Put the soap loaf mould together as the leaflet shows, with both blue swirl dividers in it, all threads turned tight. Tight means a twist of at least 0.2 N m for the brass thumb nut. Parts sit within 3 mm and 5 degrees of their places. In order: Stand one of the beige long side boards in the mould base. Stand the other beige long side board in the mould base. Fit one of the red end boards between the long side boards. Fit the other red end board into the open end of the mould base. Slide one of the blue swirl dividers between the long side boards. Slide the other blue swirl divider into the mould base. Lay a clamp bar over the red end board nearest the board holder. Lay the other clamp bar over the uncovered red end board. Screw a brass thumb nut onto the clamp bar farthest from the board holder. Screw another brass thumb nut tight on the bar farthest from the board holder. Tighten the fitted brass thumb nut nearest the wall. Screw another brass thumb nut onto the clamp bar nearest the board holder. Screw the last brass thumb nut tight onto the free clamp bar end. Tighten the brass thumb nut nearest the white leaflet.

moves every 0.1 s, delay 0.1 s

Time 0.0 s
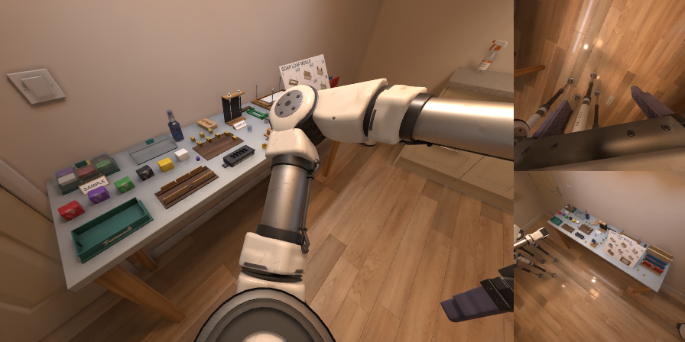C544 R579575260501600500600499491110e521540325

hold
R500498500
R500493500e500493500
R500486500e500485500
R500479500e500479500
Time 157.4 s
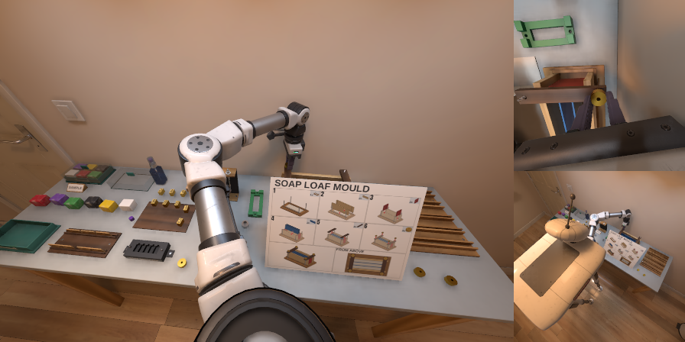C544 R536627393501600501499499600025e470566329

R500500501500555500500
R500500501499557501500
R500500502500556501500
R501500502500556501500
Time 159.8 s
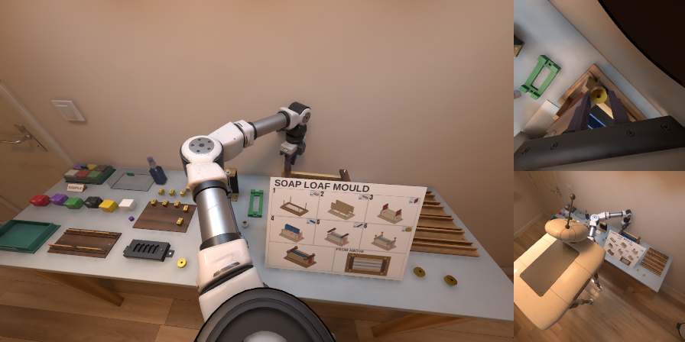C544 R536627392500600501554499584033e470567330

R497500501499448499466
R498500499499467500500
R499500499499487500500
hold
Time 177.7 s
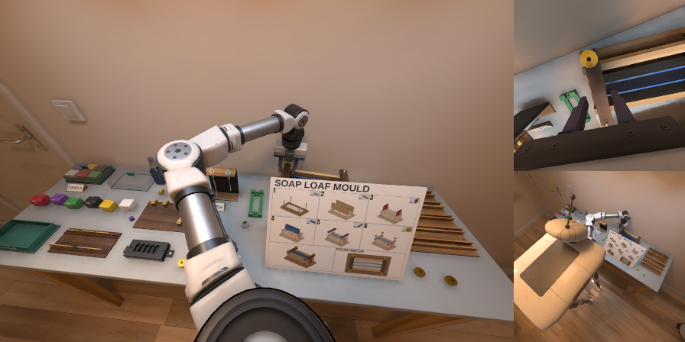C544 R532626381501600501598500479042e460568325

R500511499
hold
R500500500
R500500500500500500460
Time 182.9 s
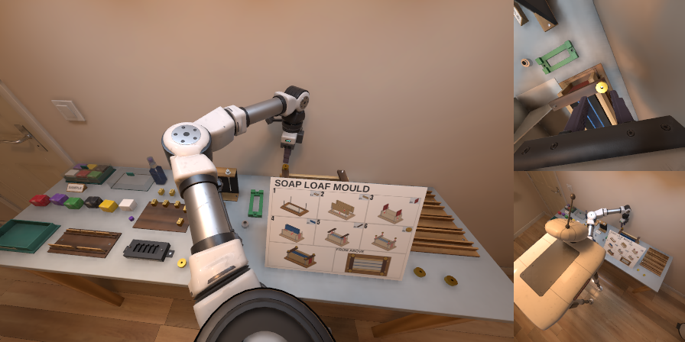C544 R531613388500600500529500596040e466557325

R500516502500476500500
R500517501500477500500
R500516500500482500500
R500510500500490500500
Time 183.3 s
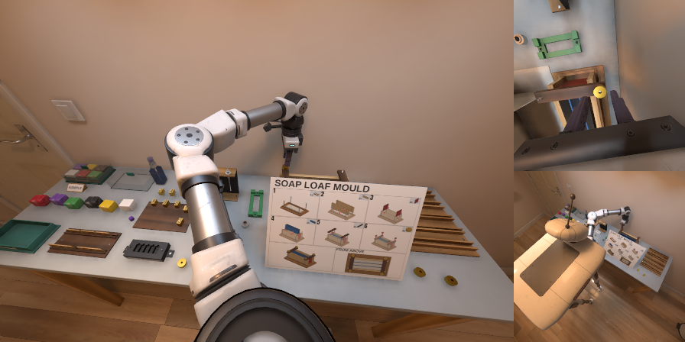C544 R532619390500600501497499600040e467559326

hold
hold
hold
R500506500500500499500
R501511500
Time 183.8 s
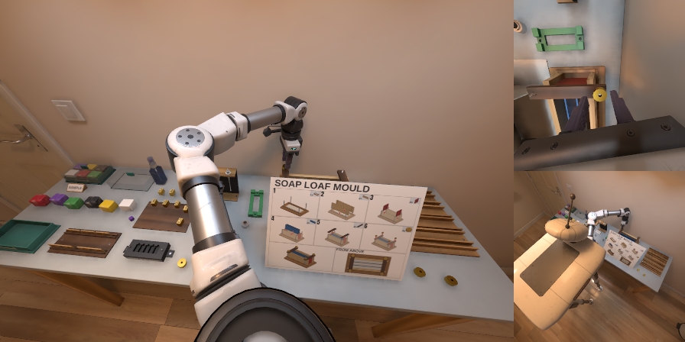C544 R532622390500600501488500599040e467560326

R501514501
R501512501
hold
R500502500
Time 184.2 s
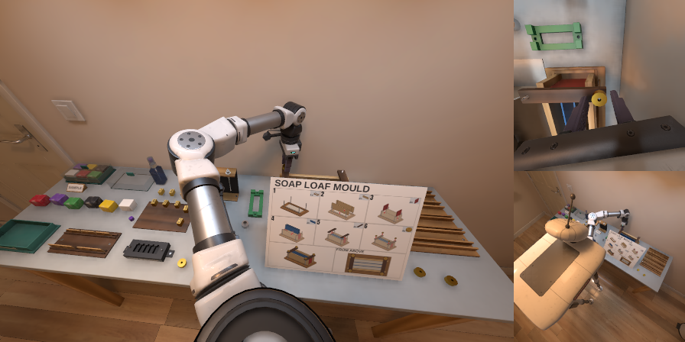C544 R532627390501600500488500599040e466562327

R500500500
R500500500500500500460
hold
hold
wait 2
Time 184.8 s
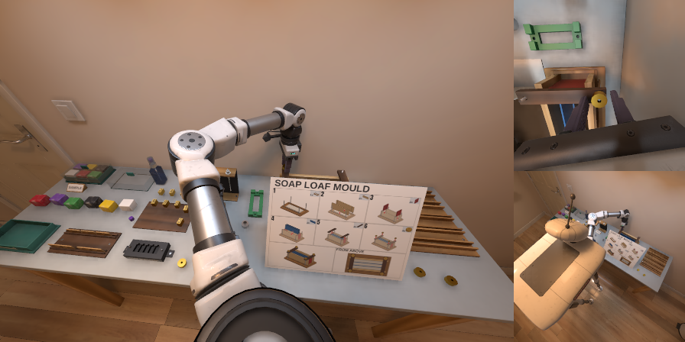C544 R532627390501600501488500599033e466562327

hold
hold
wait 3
R500500500500521500500
R500500500500543500500
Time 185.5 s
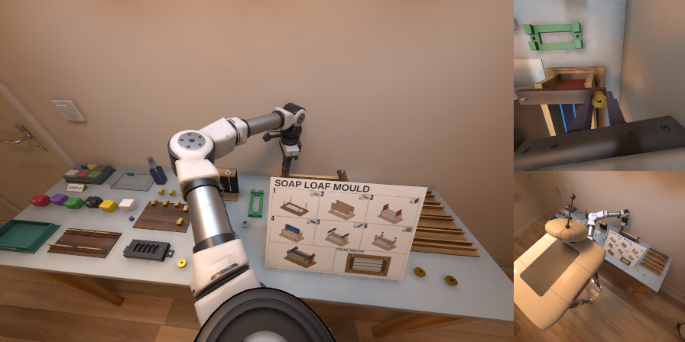C544 R532627390501600501490500600024e466562327

R500501500500553500500
R500501500500554500500
R500501500500554500500
R500501500500554500500
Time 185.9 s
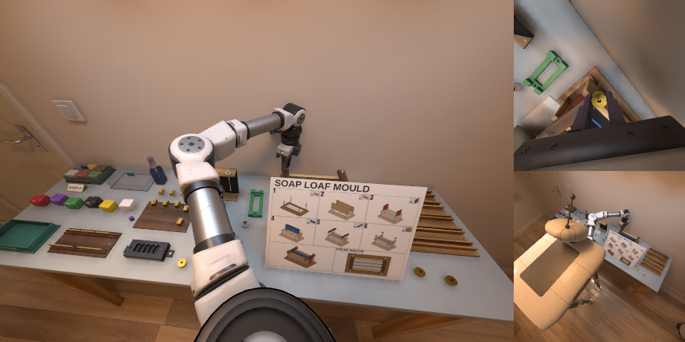C544 R532627390501600500553499585024e466565327

R500501500500555500500
R500501500500555500500
R500501500500554500500
R501501500500554500500
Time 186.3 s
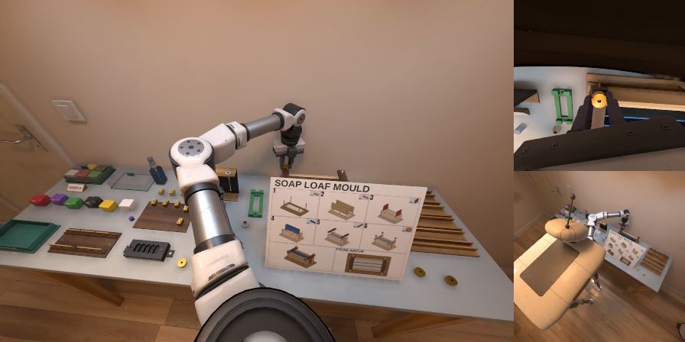C544 R532627390501600500599499513024e466567327

R501501500500554500500
R501501500500551500500
R501501500500533500500
hold
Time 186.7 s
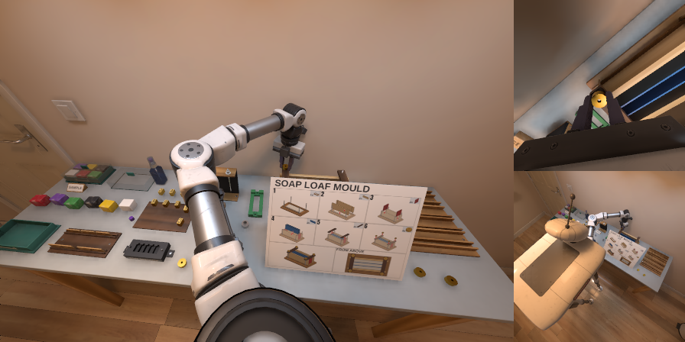C544 R532627390500600501582500443024e465569328

R501501500500502500500
hold
R501501500500500500512
hold
hold
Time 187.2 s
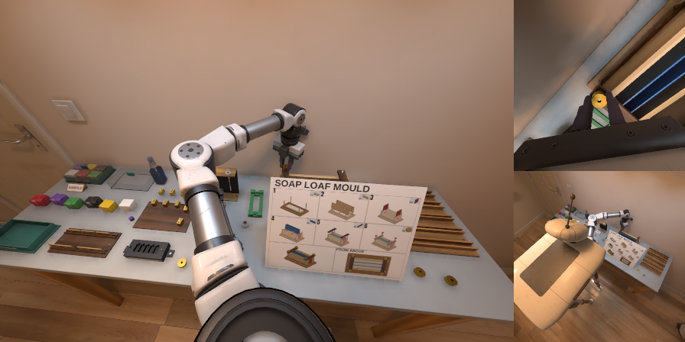C544 R532627390500600501579500439024e465569328

hold
R500500500500496500500
R500499500500478500500
R500499500500458500500
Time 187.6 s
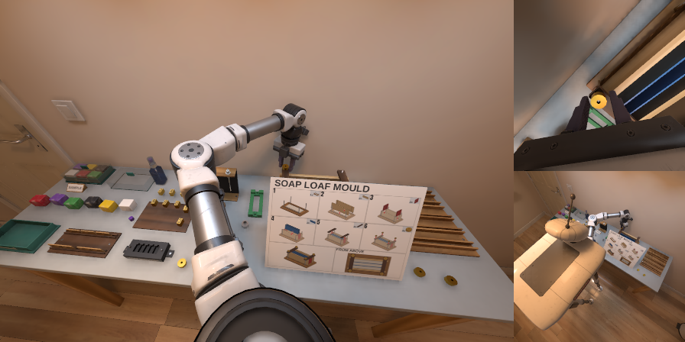C544 R532627390501600501583500443036e465570328

R500500500500448500500
R500500500500446500500
R500500501501445500500
R500500501501445500500
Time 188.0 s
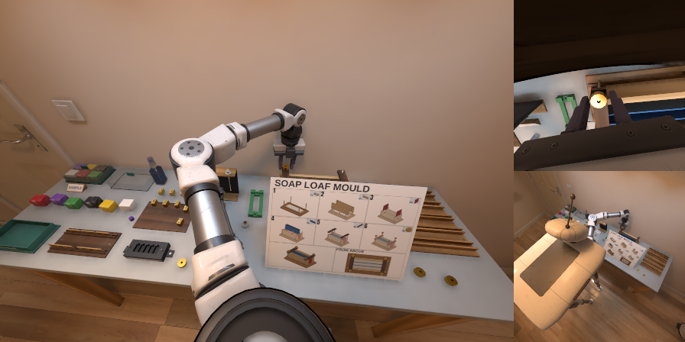C544 R532627390501600501599499514036e466568327

R500500500500446500500
R500500500500446500500
R500500500500446500500
R500500500500445499500
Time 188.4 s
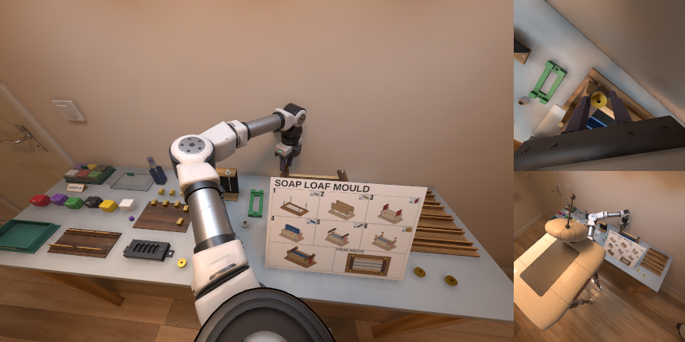C544 R532627390500600501560499580036e466566327

R500500500501445499500
R499500500500449500464
R500500500500468500500
R500499500500487500500
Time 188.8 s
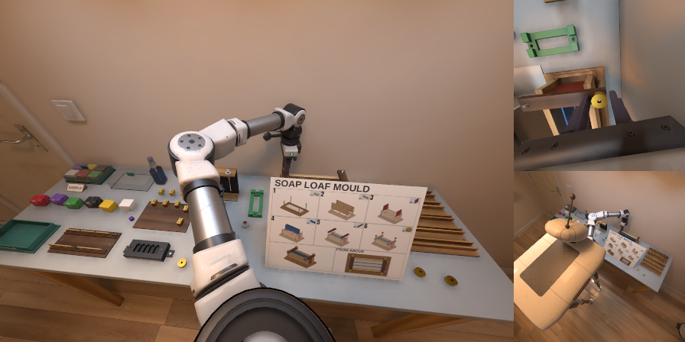C544 R532627390501600501491499600036e466563327

hold
hold
hold
R500500500500504500500
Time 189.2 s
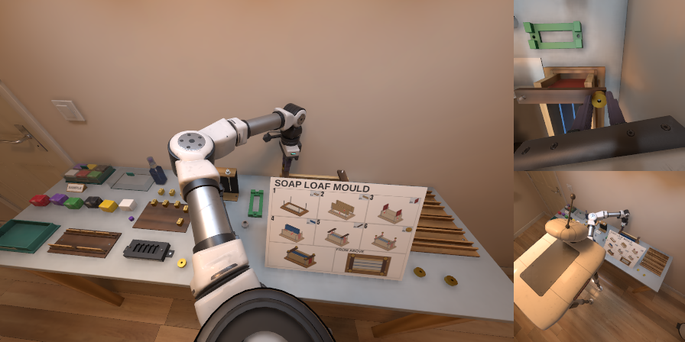C544 R532627390501600501486499599024e466563327

R500500500500522500500
R500500500500542500500
R499500500500553500500
R499500500500555500500
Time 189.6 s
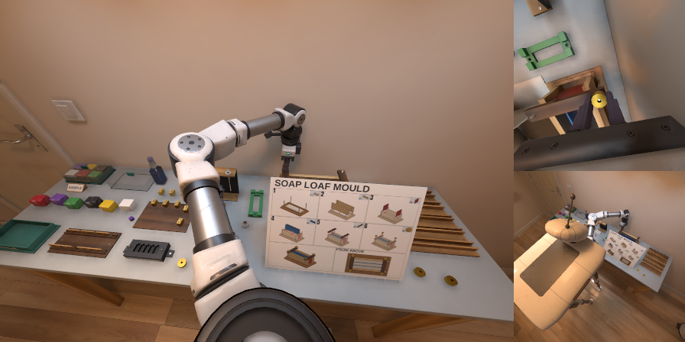C544 R532627390501600501526499597024e466564327

R500500500500555501500
R500500500500555501500
R500500501500555501500
R500500501500555501500
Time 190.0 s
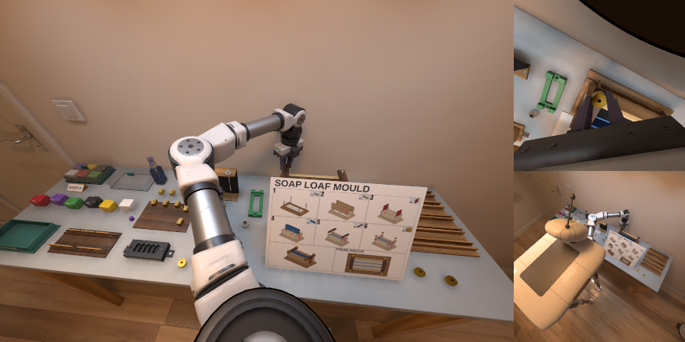C544 R532627390501600501587499549024e465567327

R500500501500555501500
R500500501500555501500
R500500501500556501500
R501500501500552501512
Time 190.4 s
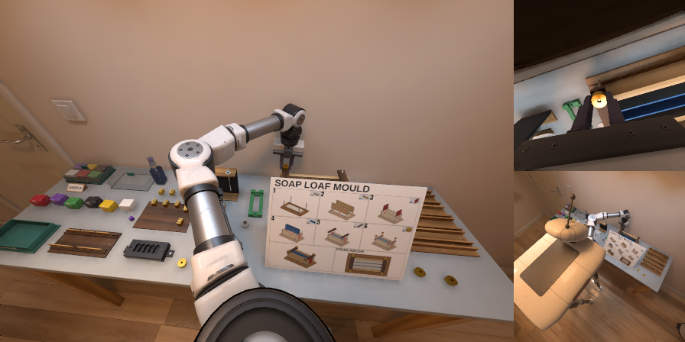C544 R532627390501600501596499473024e465569327

R501500501500533501500
R501500501500513501500
hold
hold
